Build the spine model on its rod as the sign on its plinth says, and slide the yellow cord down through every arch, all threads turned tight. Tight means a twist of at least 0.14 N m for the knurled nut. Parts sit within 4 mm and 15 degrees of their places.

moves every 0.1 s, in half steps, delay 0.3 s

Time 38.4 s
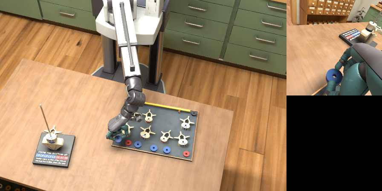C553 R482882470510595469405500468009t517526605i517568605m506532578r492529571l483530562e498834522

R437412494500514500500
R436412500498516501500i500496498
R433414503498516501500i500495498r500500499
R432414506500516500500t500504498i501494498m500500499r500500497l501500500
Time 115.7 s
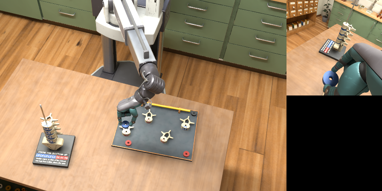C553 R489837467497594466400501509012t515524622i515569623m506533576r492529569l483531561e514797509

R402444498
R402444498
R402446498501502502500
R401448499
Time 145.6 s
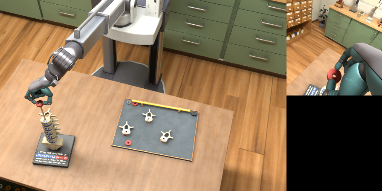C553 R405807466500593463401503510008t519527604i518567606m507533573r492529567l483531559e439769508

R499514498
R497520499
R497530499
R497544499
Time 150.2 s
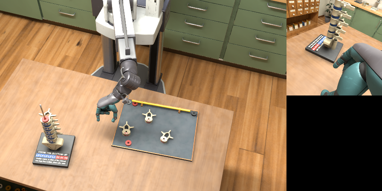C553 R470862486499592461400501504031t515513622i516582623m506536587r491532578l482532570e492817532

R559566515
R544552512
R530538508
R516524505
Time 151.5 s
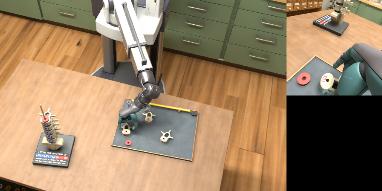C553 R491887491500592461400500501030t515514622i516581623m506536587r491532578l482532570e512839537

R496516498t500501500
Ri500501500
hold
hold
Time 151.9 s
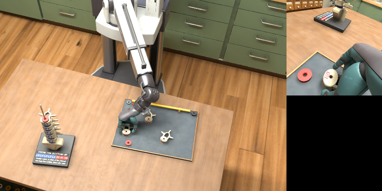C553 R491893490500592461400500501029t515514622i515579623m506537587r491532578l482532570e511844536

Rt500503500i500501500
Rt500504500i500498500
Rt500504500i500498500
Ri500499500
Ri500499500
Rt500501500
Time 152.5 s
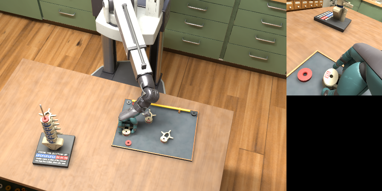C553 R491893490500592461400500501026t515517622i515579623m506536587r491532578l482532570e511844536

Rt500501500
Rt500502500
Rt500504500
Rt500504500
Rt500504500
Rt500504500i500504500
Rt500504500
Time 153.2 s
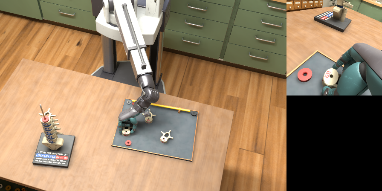C553 R491893490500592461400500501022t515520622i515578623m506536587r491532578l482532570e511844536

Rt499500500
Rt500503499i500497500m500500499r500499499
Rt500508497i500491500m500498496r500499496l501500497
R497494499t501509497i501490500l502499496
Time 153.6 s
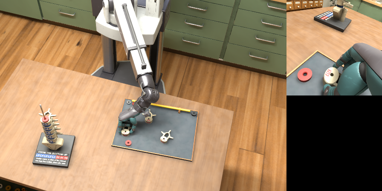C553 R491893490500592461400500501019t516524622i515581623m506536587r491532578l482532570e511844536

R497484499t501509498i501491500m500498496r500499496
R495466498m500498496r500499496l502500496
R492448498m500498496r500499496l501499496
R484428495m500499496r500499496
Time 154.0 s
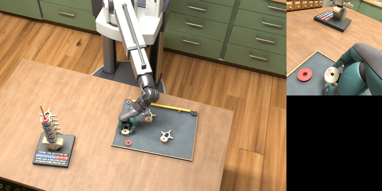C553 R491893490500592461400500501015t515526621i515579623m507535584r491531576l482532568e511844536

R473410492m500499496r500499496l501499496
R462402489m500499496r500499496
R454400487500502500500m500499496r500499496l501500497
R445404485m500499496r500499496
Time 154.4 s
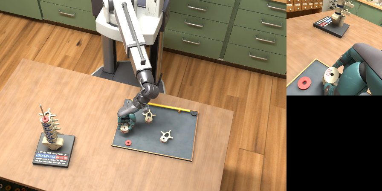C553 R489883490500592461400500501014t515526622i516578623m507533580r491530572l483530563e510835536

R443408484501504502500
R437410483m500500497r500500496l500501499
R435410482502504499500
R432414481
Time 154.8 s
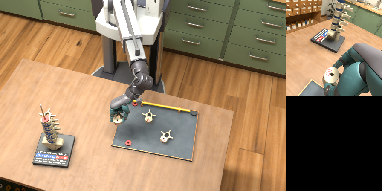C553 R480862487500592461400500501014t515526622i516578623m507532575r492528568l484530559e503818534

R429416480501504502500m500501498r500500497
R426418480501504502500
R426420480
R424422479500504500500
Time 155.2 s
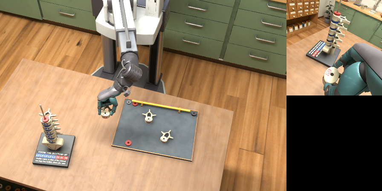C553 R467843484499593462400501504014t515526622i516578623m507532572r492528566l483531557e492802530

R421424478
R418424477501504502500
R418428477
R416432477500504500500
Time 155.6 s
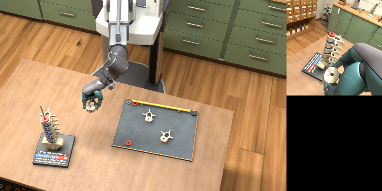C553 R452826480498593463400501506014t515526622i516578623m507533571r492528565l483531557e480787524

R411436477
R406444475
R403450475501502502500
R407464474
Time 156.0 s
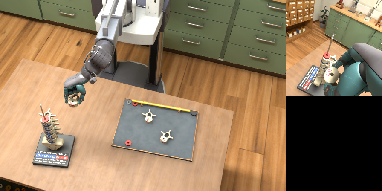C553 R435811476497593464400500508014t515526622i516578623m507533571r492528565l483531557e466774518

R416480477
R433492483
R452500488
R470502492
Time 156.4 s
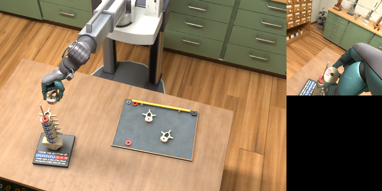C553 R416800471497594465400500510014t515526622i516578623m507533571r492528565l483531557e449764512

hold
hold
hold
hold
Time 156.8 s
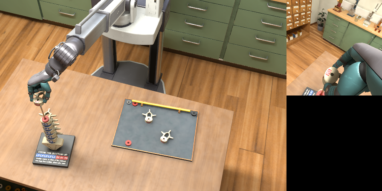C553 R405800468497593465400500510014t515526622i516578623m507533571r492528565l483531557e440763509

R500504500501494502500
R502506499503488501500
R504508500504484502500
R504506500504486502500
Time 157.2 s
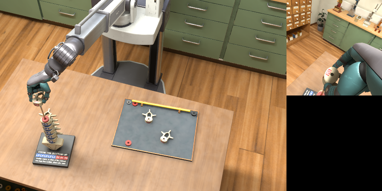C553 R405800468496593464400500509014t515526622i516578623m507533571r492528565l483531557e440763509

R503508501501492502500
R500508500500496500500
R497510499
R497512499
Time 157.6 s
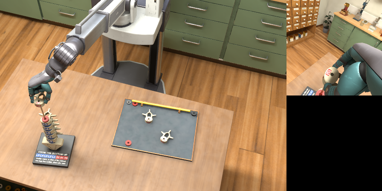C553 R406801468498594467400498499014t515526622i516578623m507533571r492528565l483531557e440765511

R497514499
R498516501
R498524501
R500534500
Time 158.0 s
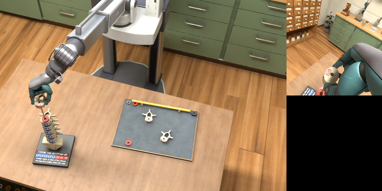C553 R406804468499594466400498498014t515526622i516578623m507533571r492528565l483531557e440767511

R499548498
R497560499
R497566499
R498566501
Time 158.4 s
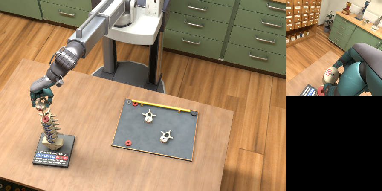C553 R406810468499594466400498498014t515526622i516578623m507533571r492528565l483531557e440771512

R498556501
R498542501
R497526499
R499514498
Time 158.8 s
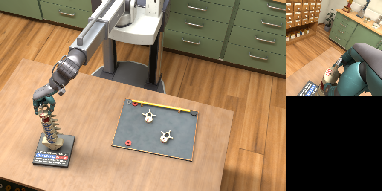C553 R406823468499594466400498498014t515526622i516578623m507533571r492528565l483531557e440783512

hold
hold
Rt501508498i500493500m500500499l500501500
Rt501503500i500497500m501500500l500501500
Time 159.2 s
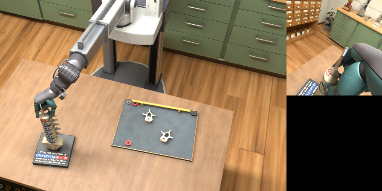C553 R406828468499594466400498498014t516526622i516578623m507533571r492528565l483531557e440788512

Rt500490502i500508499m500501503r500501500l500500501
Rt499477502i500514498m500501510r500501505l500500502
Rt499466500i500520497m499501513l500500506
Ri500519496m499502512r499502511l500500510
R498500501m499503508l499501511
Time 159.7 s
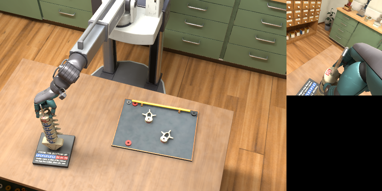C553 R406828468499594466400498498016t516525622i515580623m507533571r492528564l483531557e440788512

Rt500494498
Rr500501503l500501505
R498498501t500500499i500498501
R498488505t500504500i500495502
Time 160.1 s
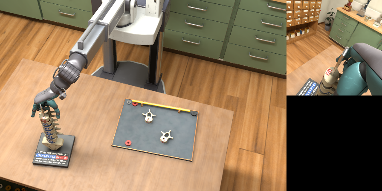C553 R406828468499594466400498498061t515493623i515602619m506535585r491530575l482531566e440788512

R497476515t500508500i500492502
R497472536t500510500i500491502
R505476557t500510499i500490500
R538484559t500511493i500492496
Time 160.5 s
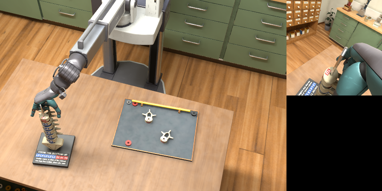C553 R406827468499594466400498498062t515492622i515601619m506536586r491531578l482532570e440788513

R574494550t500511488i500491491
R599506529t500509488i500491487
R607518511501502497500t501509490i501490488
R602536497i501496493
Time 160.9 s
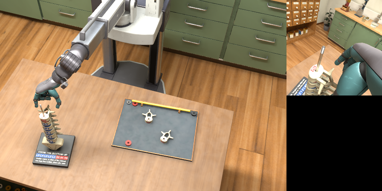C553 R409822478499594466400498498043t515505620i515589620m506536586r491531578l482532570e443784522

R596554494500504496500t501506496i501496496
R590566493498504497500t500504498i500497499
R587570492498504497500t500503500i500498499m500500499r500500499
R583574492499504494500t500501500i500499500m500500501
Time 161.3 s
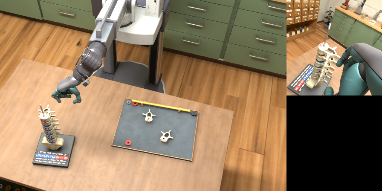C553 R431826482499594466400499499026t516516607i516578607m506536586r491531578l482532570e461787526

R578578492499504494500t500502499i500498499m501500500
R576580492499504494500t500504499i501495499m501499498r500499497l501500498
R575582490499504494500t500499500i500499500m501500500r500500499l500501501
R573582491499504494500t500499500m500500501r499500500
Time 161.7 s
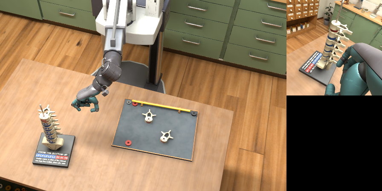C553 R449840480500594465400501503021t517520606i516577605m506536586r491532578l482532570e477799525

R572584494500504496500r500500501
R572584494498504497500l500500501
R572584494498504497500
R572584494500502496500
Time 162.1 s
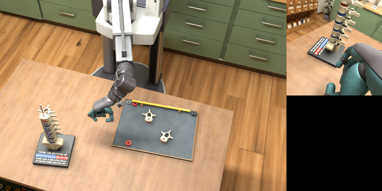C553 R466858478502593463400504506019t517521605i517575605m507536586r491531578l482532570e490813523

R569582496500502496500
R561572498
R550560499
R535546501
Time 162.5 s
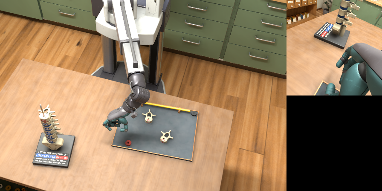C553 R482875477502593462401506509020t516521605i517575605m507536587r491531578l482532570e503828521

R523532501
R512514500
R502504499
hold
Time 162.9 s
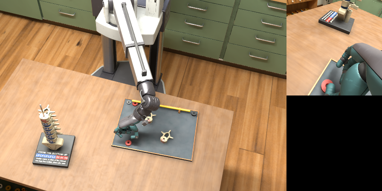C553 R493889476503592462401507510020t516521605i517575605m507536587r491531578l482532570e512839520

R497500499
R499502498t500501499i500498500
R498510497t500502499i500497499m500500499r500500499
R496520493t501505499i501495498m500499497r500499496l501500497
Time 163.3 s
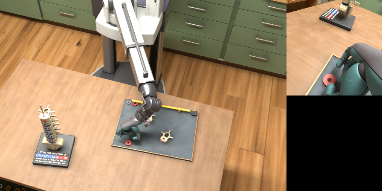C553 R494891476503592462401507510020t516521605i517575605m507536587r491531578l482532570e514841520

R496532493t500501500i500499500m499500500r500500499l500500501
R496536493l500500501
R497528495t500498500m500501502
R498518497
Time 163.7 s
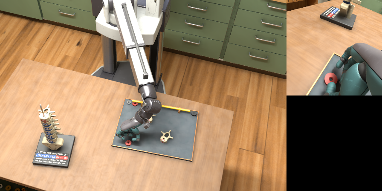C553 R494894475503592462401508510015t517524604i517572604m507535585r492531577l482532569e514842519

hold
hold
hold
R498500501t500503500i500497500
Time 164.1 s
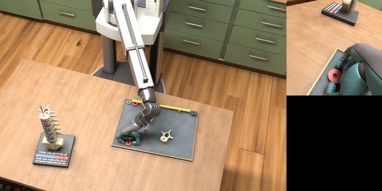C553 R494899475503592462401507510017t517523604i517573605m506536587r492531578l481532570e513848518

Rt501505500i501495500
hold
Ri501495500
Rt500502500i500495500
Rt500498500i500499500
Rt499501498i500497498m500499498r500499498l501500499
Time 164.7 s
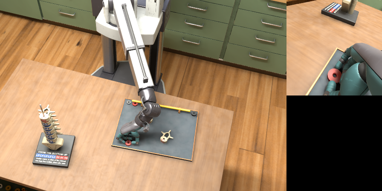C553 R494899475503592462401508510012t517526604i518569605m507536587r492531578l481532570e513848518

Rt500502498m500498496r500499496l502499496
R497494499t500505498i501495498
R497484499m500498496r500499496l502499496
R495466498t500504499m500498496r500499496l502499496
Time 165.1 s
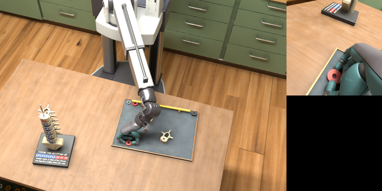C553 R494899475503592462401508510011t517525604i518567605m507536587r492531578l482532570e513848518

R490448499m500498496r500499496
R483428498m500499496r500499496l501500497
R473410497m500499496r500499496l501500498
R460402495
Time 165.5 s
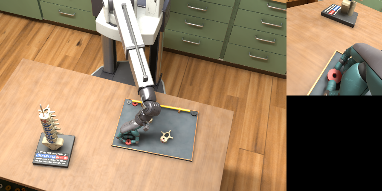C553 R494896475503592462401508510009t518527604i518567605m507534582r492530574l483531565e513845518

R450400494m500500496r500499496l500500498
R446402494
R440406492
R436410493m500500498r500500497l501501499
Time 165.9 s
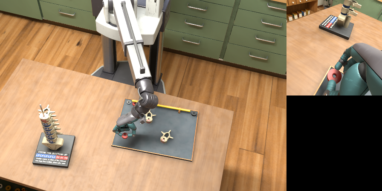C553 R489878474504593462401508510008t518527605i518567605m507532577r492529570l484530561e509830518

R432412493
R429414492
R428416490
R426418491
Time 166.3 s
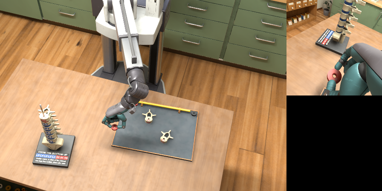C553 R477858473504593462401508510008t518527605i518567605m507533574r492528567l483530559e498813517

R422420491
R422422491
R419422491
R416424490
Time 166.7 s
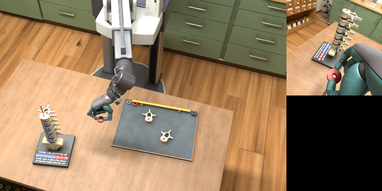C553 R462840472504593462401508509008t518527605i518567605m507532573r492528566l483531559e486797516

R414428491
R412432490
R407436490
R405444490
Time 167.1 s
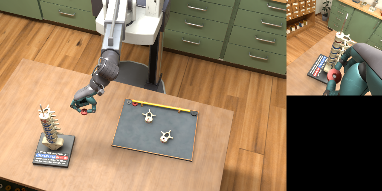C553 R446824470504593462401508509008t518527605i518567605m507532573r492528566l483531559e472783514

R400450490
R405464490
R413478489
R431492491
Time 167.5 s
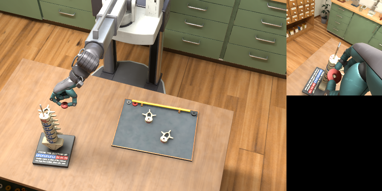C553 R427810468504592462401508509008t518527605i518567605m507532573r492528566l483531559e456771511

R449500495
R469504497
hold
hold
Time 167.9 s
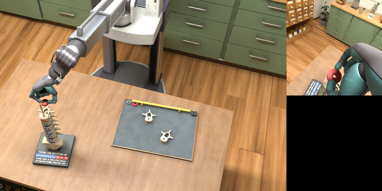C553 R409805466504592462401508509008t518527605i518567605m507532573r492528566l483531559e440766509

hold
hold
R498506501502500499500
R497510502502500496500t500504497i500497499r499501498
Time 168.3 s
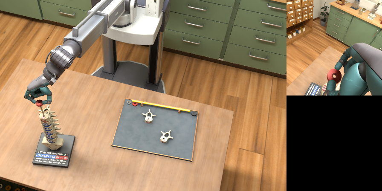C553 R405805466504592462401508509008t518527605i518567605m507532573r492528566l483531559e437767509

R498512501
R498512501
R500512500
R497512499
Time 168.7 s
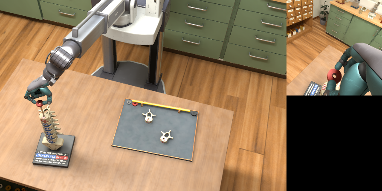C553 R405807466505593463401509510008t518527604i518567605m507532573r492529566l483531558e437767509

R497514499
R497516499
R500524500
R500536500
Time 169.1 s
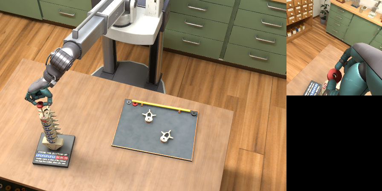C553 R405809466505593463401509510008t518528604i517568605m507532573r492529566l483531558e437769509

R497552499
R497562499
R497558499
R498546501
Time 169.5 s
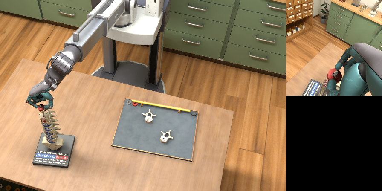C553 R405815466505593463401509510008t518528604i517568605m507532573r492529566l483531558e437774509

R498530501
R498516501
R499506498
hold
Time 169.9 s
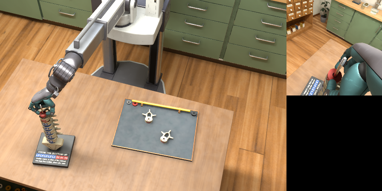C553 R405826466505593463401509510008t518528604i517568605m507532573r492529566l483531558e437784509

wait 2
R498500501t500502500i501496501l500500501
Rt501498506i499504509m500501502r500500499
Rt500485514i497520514m500501506r500500503l500500502
Rt497472517i497530512m500502509r500500505l500501504
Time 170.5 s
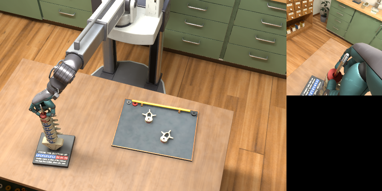C553 R405828466505593463401509510008t518528604i517568605m507532573r492529566l483531558e437786509

R499506498502500499500t496468512i498532507m500503509r499502510l500500506
Rt499477505i500521501m499503508l500501509
Rt502488500r500502507l500501509
Rt502494500i501505499m500501503r500501503
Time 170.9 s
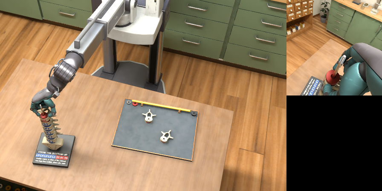C553 R405827467505593463401509510026t518515617i516579619m507533578r492529568l483531560e437785509

Rt498497500l500501502
R499494503t498504500i500499500l500501501
R499482507t498509500i499494502
R500474525t499512500i499491503
